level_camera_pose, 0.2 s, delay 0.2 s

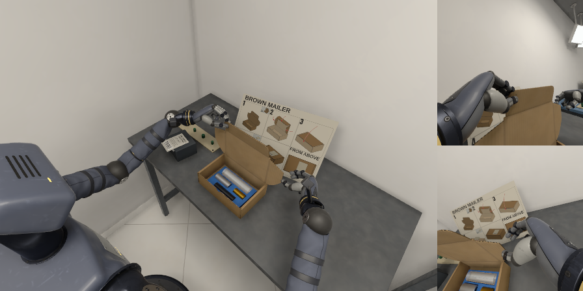R 241 671 494, -49 50 71, 82 0 57, 30, tips 14 24 124, 23 69 125, 6 69 125, -10 40 66, -22 39 59. L 25 590 698, 84 39 -38, -53 75 -39, 0, tips 22 -42 123, 25 -57 127, 6 -47 123, -10 -42 56, -22 -41 51. Base. Camera 865, -1 71 70, 100 1 0
R560668373451550571582500557030t500500500i500500500m500500500r500500500l500500500 L506648424584539462447575461000t500500500i500500500m500500500r500500500l500500500 B500500500

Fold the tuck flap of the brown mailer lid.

R560668374451550571582500557030m500500499r499500500l500501500 L505651423588533466460590484000t495462477i491531484m499509495r500498499l501501500
